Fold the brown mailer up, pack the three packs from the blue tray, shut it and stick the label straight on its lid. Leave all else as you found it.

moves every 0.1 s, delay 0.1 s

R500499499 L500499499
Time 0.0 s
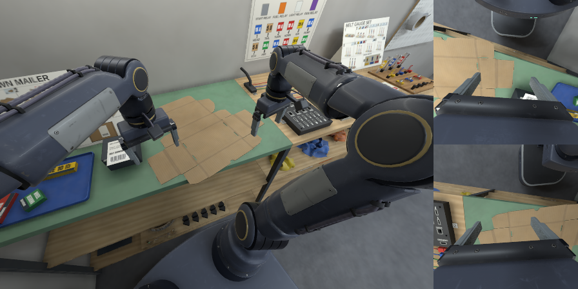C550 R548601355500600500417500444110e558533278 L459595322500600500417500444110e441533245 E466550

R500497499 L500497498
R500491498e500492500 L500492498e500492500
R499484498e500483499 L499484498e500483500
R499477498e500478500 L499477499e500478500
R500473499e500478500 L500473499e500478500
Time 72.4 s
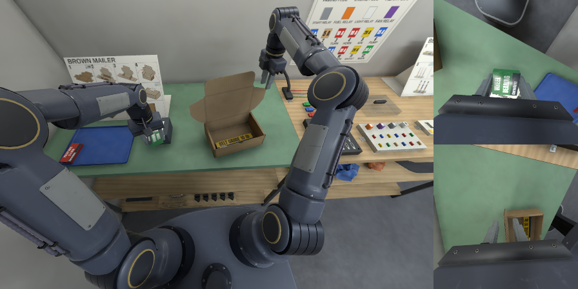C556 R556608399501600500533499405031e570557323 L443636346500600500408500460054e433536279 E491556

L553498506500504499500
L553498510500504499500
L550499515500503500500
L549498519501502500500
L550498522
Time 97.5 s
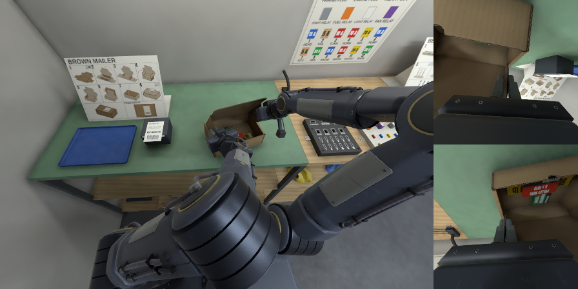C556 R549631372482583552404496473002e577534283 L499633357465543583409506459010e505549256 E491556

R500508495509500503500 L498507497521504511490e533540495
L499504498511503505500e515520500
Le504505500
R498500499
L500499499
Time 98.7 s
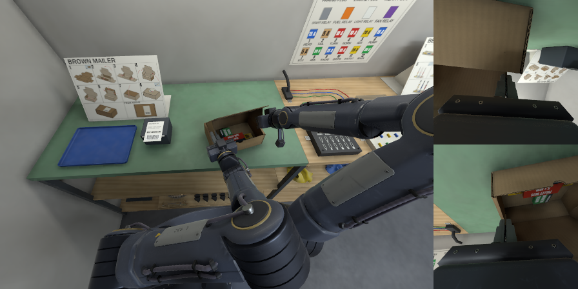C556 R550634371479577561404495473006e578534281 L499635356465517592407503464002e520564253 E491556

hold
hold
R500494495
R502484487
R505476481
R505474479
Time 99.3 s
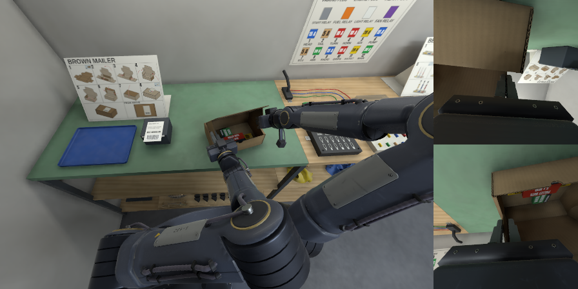C556 R550631369479577561404495473012e579534277 L499635356465518592407504464002e519564252 E491556

R504475480500498499500
R504475481500496498500
R505474480500491495500
R504475480499483490500
R504475481499477487500
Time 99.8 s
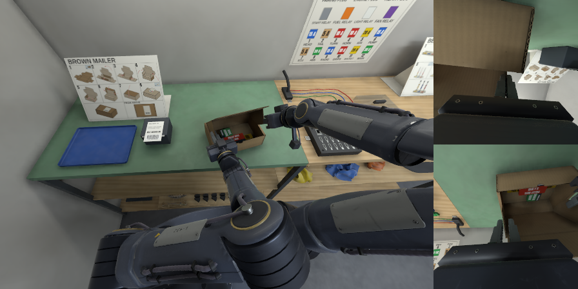C556 R554618359478577560406499467012e576531258 L499635356465518592407504464002e519564253 E491556

R503474482499476486500
R500473486500476486500
R495472493500476485500
R490473502499476485500
R486477510499476486500
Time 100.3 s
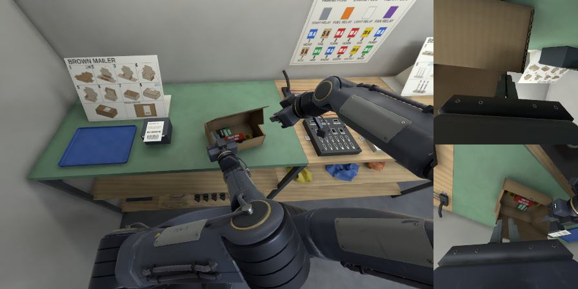C556 R554604351475584549430520431012e575532248 L499635356465518592407504464002e519564253 E491556

R483480515499475486500
R482482517500476486500
R482486518500477486500
R481492520500476486500
R481500522500476486540
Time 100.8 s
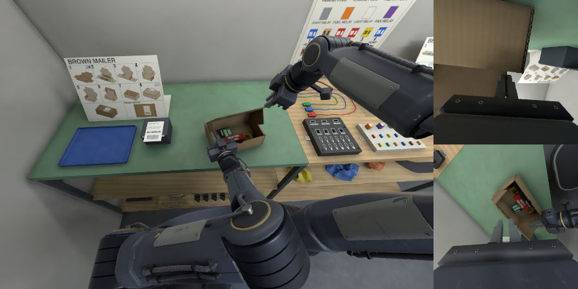C556 R546594359479590538473531409012e578532261 L499635356465518592407504464002e519564253 E491556

R482506522500476486540
R482510521500477486540
R483513520500477486540
R488514511500481489530
R497512496500491495500
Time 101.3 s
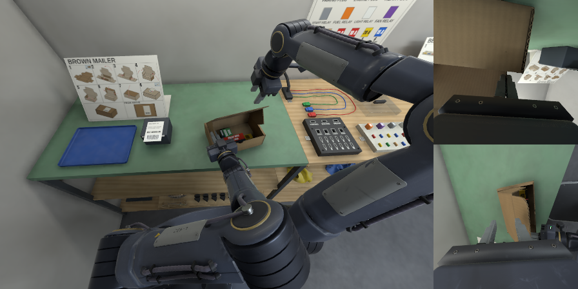C556 R537598370489595529522531408048e576534282 L499635356465518592407504464002e519564252 E491556

R503512486
R504514485
R504518487500500500500
R503521490
R501523494
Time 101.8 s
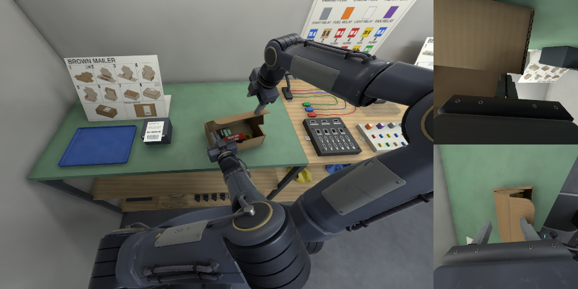C556 R538605367490595529531530410063e577534281 L499635356465516592407504464002e520565252 E491556

R499524499
R498523504
R497522508
R496521510
R495520511
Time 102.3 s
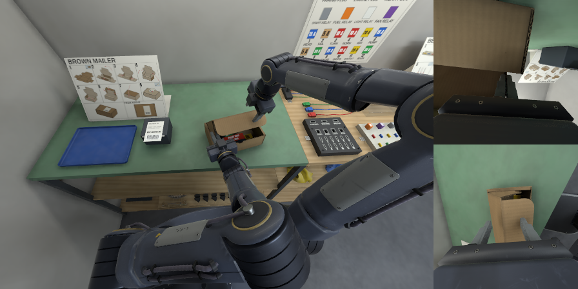C556 R538616367490596528531530410063e576535285 L499635356465517592407504464002e520565253 E491556

R496515508501500500468e502506515
R497509504
R499503501 L500499499500500500500
hold
hold
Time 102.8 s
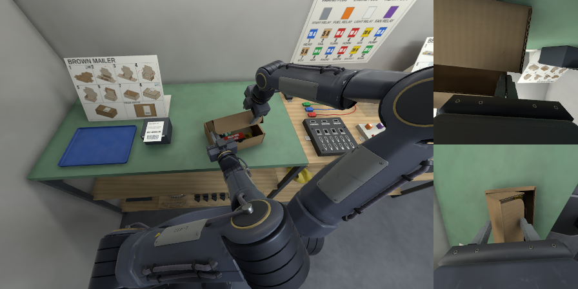C556 R537623370491596528532530410063e577537290 L499635356465517592407503463002e520564253 E491556

hold
hold
hold
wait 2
L500499499500500499512
hold
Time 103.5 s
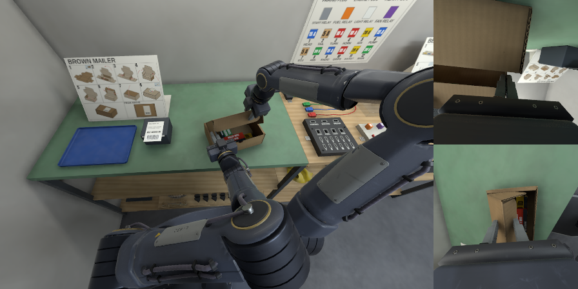C556 R537622371490595529532531410033e577537290 L499635356465517592407503464002e520564253 E491556

hold
L499499499500501500500
hold
hold
Le497496505
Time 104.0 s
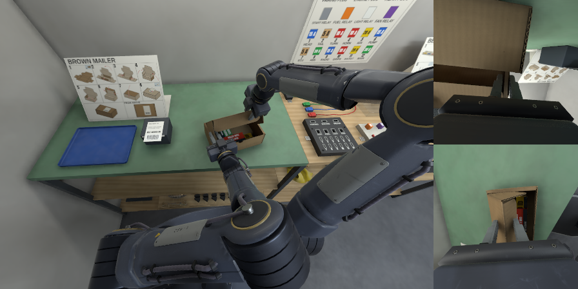C556 R537622371490595529532531410033e577537290 L499635356465517592407503464014e520564252 E491556

L499500498e490489516
Le484484524
L499500499e482484527
L502498492e484486517
L510494472e490486493
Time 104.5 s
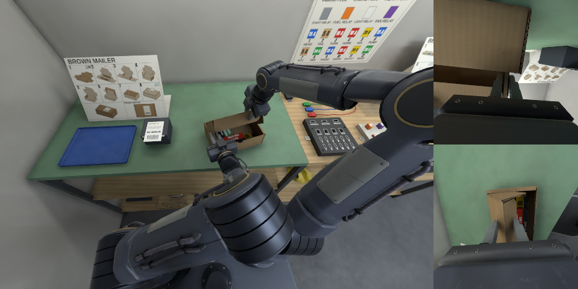C556 R537622371490595529532531410033e577537290 L499635356465518592407503464014e514559261 E491556

L508491459496499498500
L487490464486497495500e465463483
R500503497500501501500 L467491476478494491500e442452495
R503510492504501502500 L458492481474493489500e425451504
R506517488507500502500 L460492483476497494516e427462505
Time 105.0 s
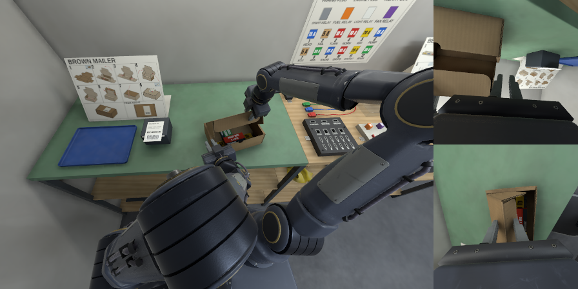C556 R537623370490595530531532410033e577536290 L493631340463540584409503458014e498543256 E491556

R507522487508500502500 L465495490484506507500
R506524488508501503500 L469497496492514517500
R506526490509501503500 L470498499495517520500
R503522492508500503500 L470498500496517520500
R501514494 L470498500496517521500
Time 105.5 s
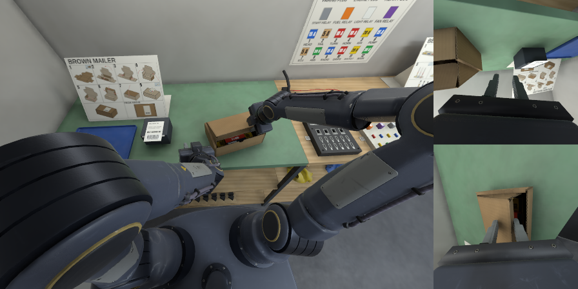C556 R540634365485588545529548417033e578535284 L476629337467552579406476476030e475531257 E491556

R500506497501500501521 L470499500496518521500
L470500500496518521500
R500501498496501498500 L470502500496518521500
R500499498487501495500 L471503501496517521500e485498510
R500498497478500492500 L472504502496517520500e485499512
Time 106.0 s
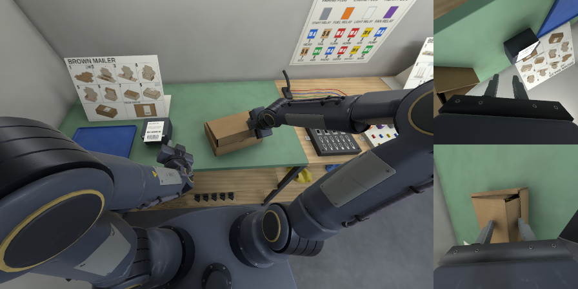C556 R540637363486589544529546416054e578535284 L460629338475547585420441509030e466529259 E491556

R500499496474500492500 L472505503496518520500e482500515
R500502495477500493500 L474506503496517519500
R500506495484500495500 L479507502496514516500
R500509496492499497500 L484505501497511513500e481502514
R500510496495500498500 L486505500498510512500e463503514
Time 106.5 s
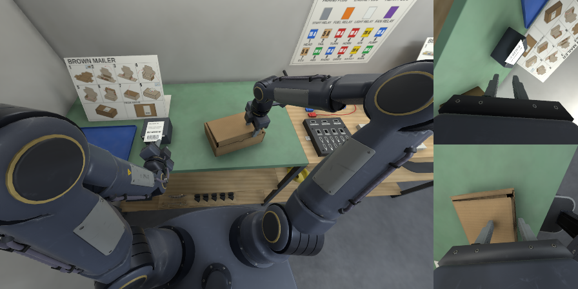C556 R541638362497599510532510406054e577539297 L448633339484547587449421534030e457530266 E491556

R500509497496500499500 L488506500498508509500e449505512
R500507497497500499500 L489504500498506507500e447507506
R500505498 L492501500499505506500e451507502
R500505498 L493502500499505505500e455510501
R500506498499500500500 L492502501499505505500e455512498
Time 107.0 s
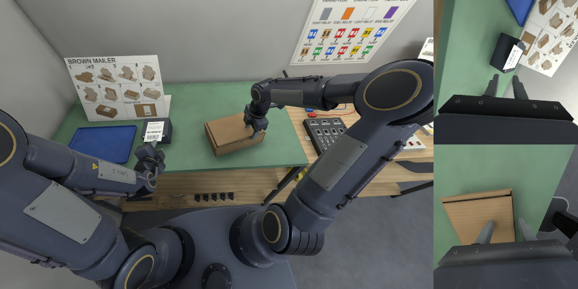C556 R541641361498600505532506406054e576541301 L442635340488548587466416542030e434532271 E491556

R500506499 L492502501499505505500e458513496
R500506499498500499500 L493502500499505505500e460515495
R500504499 L492502500499505506500e460517493
R500503499 L491502501499505506500e458520491
L491503501499505506500e460522489
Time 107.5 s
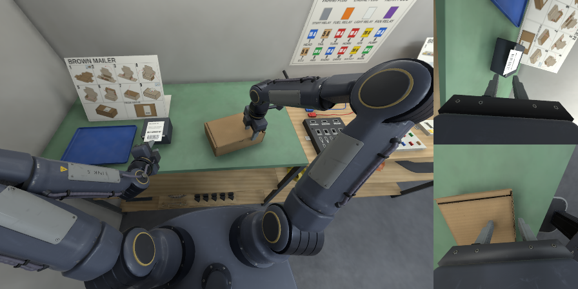C556 R541643361499600504532504405054e576542303 L438636340491549587479414546030e412539268 E491556

L491503501499506507500e461523487
L491502501499506507500e467521486
L491502500499506506500e472519485
L493502500499505505500e481514488
L496501500500503503500e489509493
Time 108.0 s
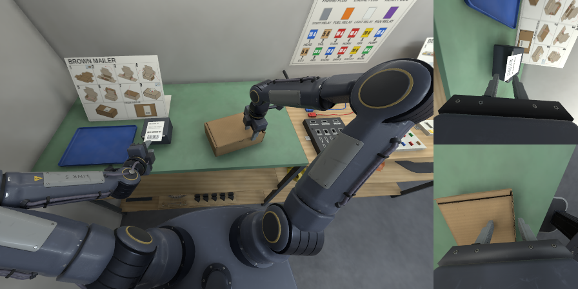C556 R541643361499600504532504405054e576542303 L434638341494550586494413550030e394550262 E491556

Le496503497
L500499499
L500499499500500500500
hold
hold
hold
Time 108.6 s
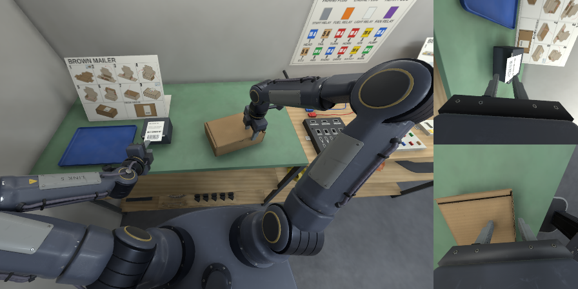C556 R541643361499600504532504405054e576542303 L433638341495550587497413550030e392552260 E491556

L501500499
L502500500
hold
hold
hold
R502490502 L500506511
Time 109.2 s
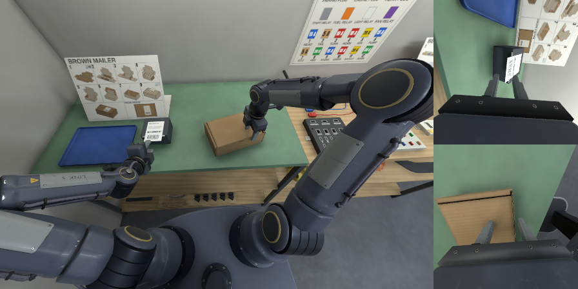C556 R541643361499600504532504405054e576542303 L433638342495550587497413550030e392552260 E491556

R504479507499499500540 L499513524500499500500
R508480518499499500540 L499512532
R513489526499499500540 L499507530500499501470
R517495531498499499540 L500502520
R516499531498499499540 L500499506500500500500
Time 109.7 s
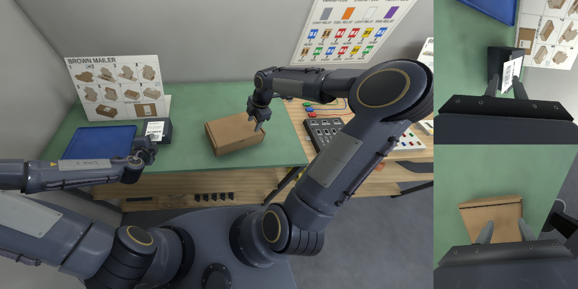C556 R545636370499600502534502406059e576543304 L433643355494550586496413550030e388561271 E491556

R513507525499499500530 L500493499
R510514518500499500500 L500487498
R505512509 L500478501
L500472500
R500504499 L500468500
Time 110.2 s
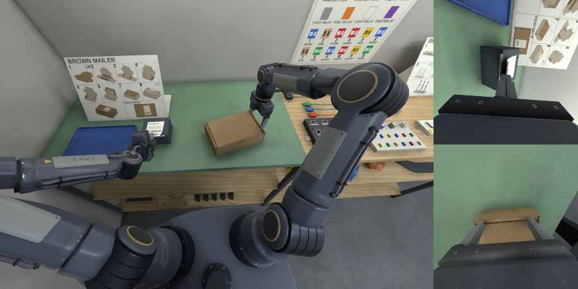C556 R550641380500600500535500406096e576550313 L433637355494550586496413550000e391556268 E491556

R500507499 L500468500
R500510499 L500470501
R500510499 L500473500
R501511499 L501482500
L501492500
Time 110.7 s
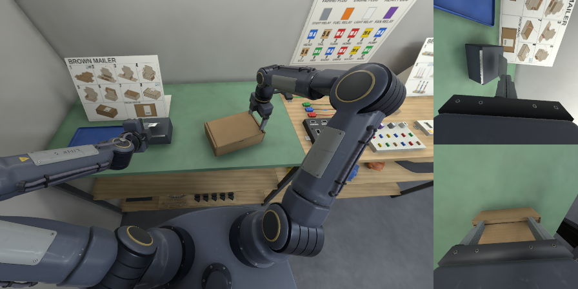C556 R550642380500600500535500406096e576551315 L432621356494550586496413550000e403542256 E491556

hold
L500499500
hold
hold
L523498504500498500500
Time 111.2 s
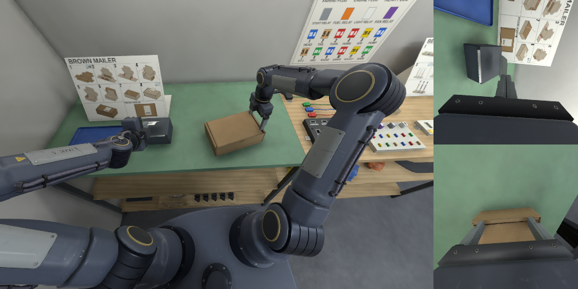C556 R550642381501600500535500406096e576551315 L433620356494550586496413550000e406540255 E491556

L545498507500495500500
L556499508500494500500
L556499507500494500500
L555498507500494500500
L556498507500494500500
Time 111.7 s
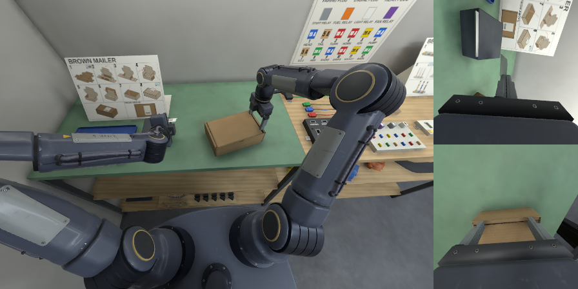C556 R550642380501600500535500406096e576551315 L456620360487550586492413549000e406545275 E491556

L557498507500494500500
L555498506500495501500e543516550
L555498506500495501500e546516543
L556498506500494500500e552516537
L554498506500494500500e553514528
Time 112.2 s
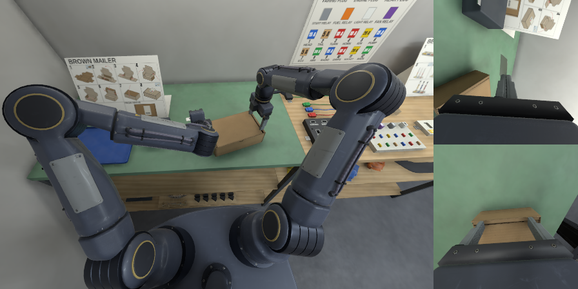C556 R550642380500600500535500406096e576550315 L485619363477550583487414549000e426553303 E491556

L554498507500495500500e554514522
L555498507500495500500e555515517
L555499506501496499500e554516512
L553500506e551517507
L550503506500500500500e547517504
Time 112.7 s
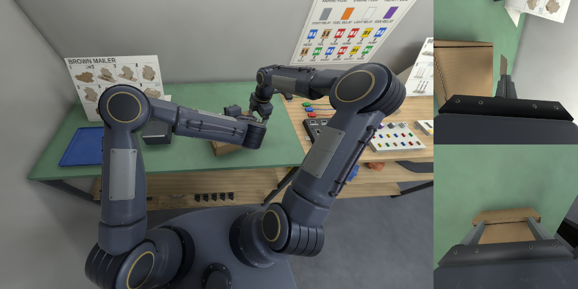C556 R550642380500600500535500406096e576551315 L513619367470550581482414547000e455561314 E491556

L534512503e533516504
R500511499 L515521500
L503521497
L501516495
L502514493
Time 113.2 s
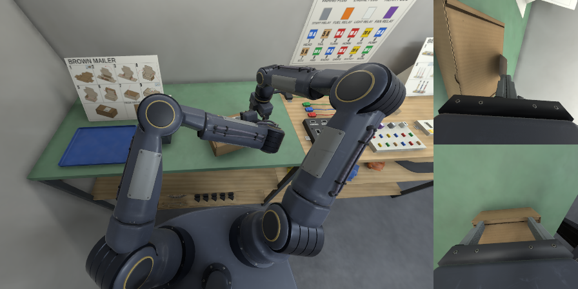C556 R550642380500600500535500406096e576551315 L525626367470550581483414547000e470569316 E491556

L502513493
L502513493
L502514493
L502514494
L501514495e505510504
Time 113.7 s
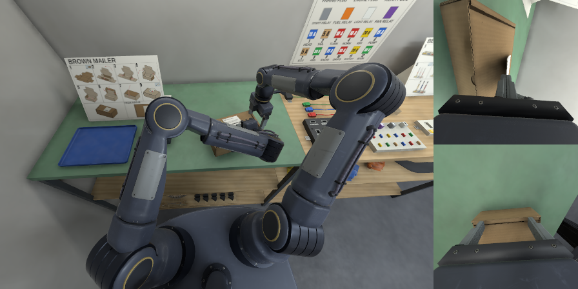C556 R550642380500600500535500406096e576551315 L526634364470550581483414547000e473572317 E491556

L501515496
L500514497500500500510
L500508498
L500503499
hold
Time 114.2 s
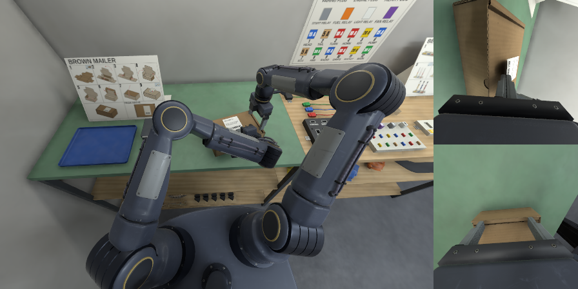C556 R550642380500600500535500406096e576551315 L527640363470550581483413547000e475576318 E491556

hold
hold
L500499498
L501497497
L502495494
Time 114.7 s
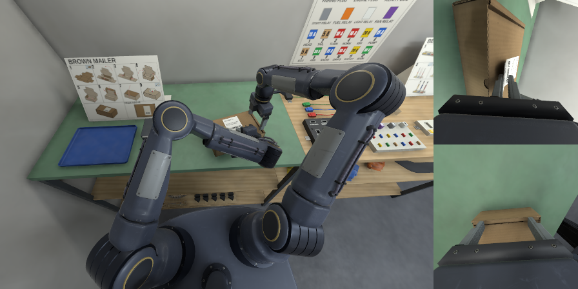C556 R550642380500600500535500406096e576551315 L527640362470550581483413547010e475576318 E491556

L505492485
L507491478
L506493482
L502497492
hold
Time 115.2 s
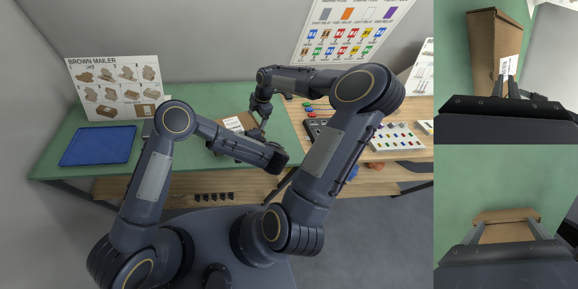C556 R550642380500600500535500406096e576551315 L529637355470550581483414547010e477573316 E491556

L500499500
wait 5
L499500500
hold
hold
hold
L494493515495500498490e484500506
L488488532489500496500e469498509
L483490542486499494500e465500510
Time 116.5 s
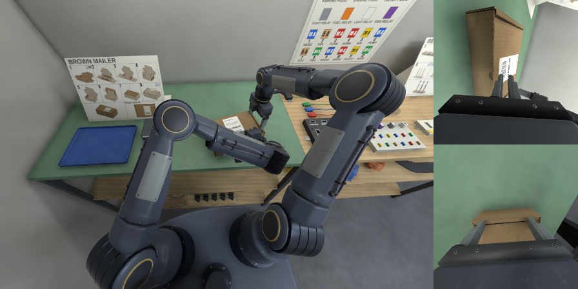C556 R550642381500600500535500406096e576551315 L529636357470553580482415549010e475573317 E491556

L484496542485500494500e470504509
L484500542486500495500e475508509
L484504540487500495500e481513510
L487514533487500494500
L490521525487500495500
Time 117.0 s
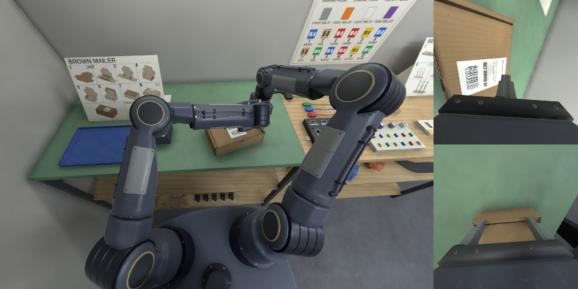C556 R550642380500600500535500406096e576551314 L521634379476574563474432569000e461576322 E491556

L495520513492501497500
L498514504
hold
L500503499
hold
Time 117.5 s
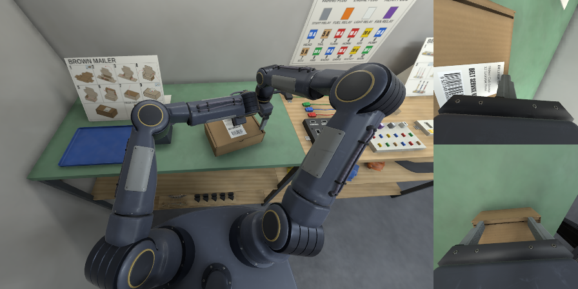C556 R550642380500600500535500406096e576551315 L518641386480582554472443577000e459581325 E491556

hold
L500503497
L502503492
L506504482
L510505472
L512505467e504498499
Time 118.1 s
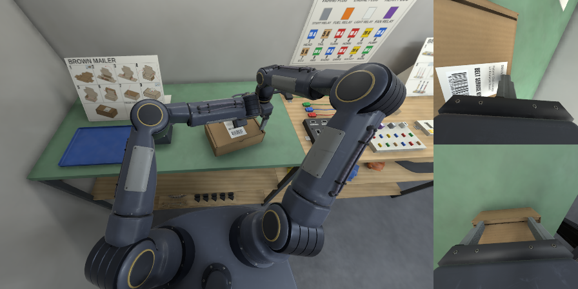C556 R550642380500600500535500406096e576550314 L519641383480581555472441576000e459580324 E491556

L513505465e505499499
L513505465e507498498
L514505465e509497497
L514505465e509497497
L513505467e509498498
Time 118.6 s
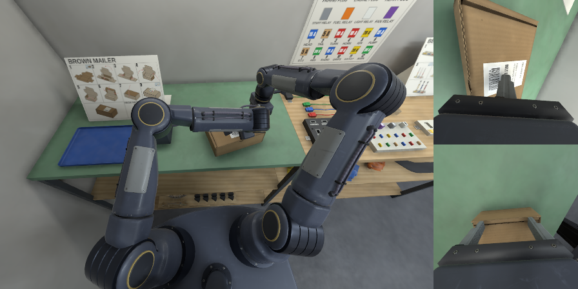C556 R550642380501600500535500406096e576550314 L525641368480581555472441576000e461578323 E491556

L509505476
hold
L502504494
hold
R501508499 L501500495
R502492499 L500484494
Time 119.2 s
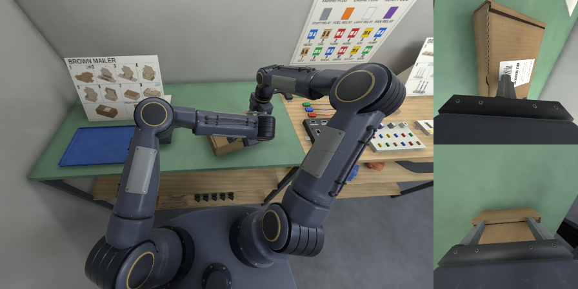C556 R550642380500600500535500406096e576551314 L527642362480581555472441576000e464577322 E491556

R507474500 L496467492499500500540
R519465502 L484462487500499499540e481479492
R531468502 L472469479500500500540e470480493
R539477504 L464478477500500500540
R542480505 L462481475500500500540
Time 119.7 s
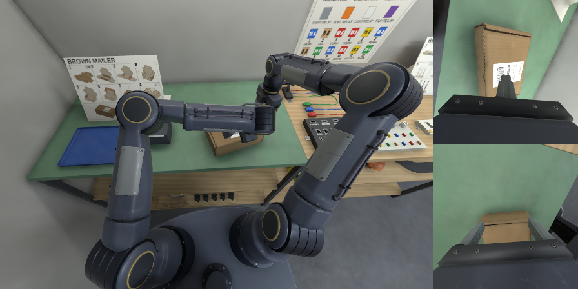C556 R557631381500600500535500406096e578548309 L522629356480582554471443577000e456569318 E491556

R541483504 L463484476499499500540
R537484504 L466485478499499500531e468486487
R525490502 L477490485e479492491
R511495501 L489495492e491497496
L497499497
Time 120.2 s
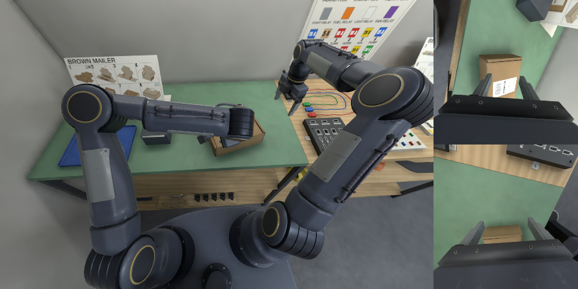C556 R577623383500600500535500406096e583548307 L505620345480582554471443577060e439560311 E491556

hold
R499500498
hold
hold
hold
